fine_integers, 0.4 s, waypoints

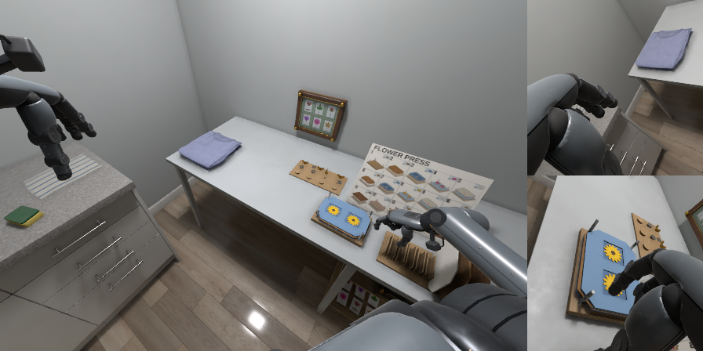R 300 -573 149, -1 -1 -100, 99 15 -1, 42, tips 17 7 123, 27 86 125, 6 44 75, -13 40 66. L 495 163 578, 0 0 -100, -100 0 0, 96, tips 17 13 122, 29 -106 123, 6 -107 125, -18 -107 121. Base. Head -22 43. Camera 125 -30 774, 68 -27 -69, -37 -93 0
30027,-57311,14854,20504,23788,-163,4196,1685,660,12345,2717,8646,12480,560,4367,7474,-1308,3989,6616,49535,16305,57816,22215,-22213,19,9600,1686,1266,12195,2906,-10599,12348,560,-10691,12459,-1799,-10701,12100,0,0,0,-3815,7572

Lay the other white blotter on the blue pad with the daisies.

30070,-57357,14793,20511,23795,-165,4209,1696,669,12347,2737,8649,12481,560,4372,7427,-1326,3988,6560,49669,16211,57767,22212,-22209,2,9600,1685,1263,12196,2906,-10598,12349,560,-10690,12459,-1799,-10702,12099,-6829,-274,798,-3816,7571
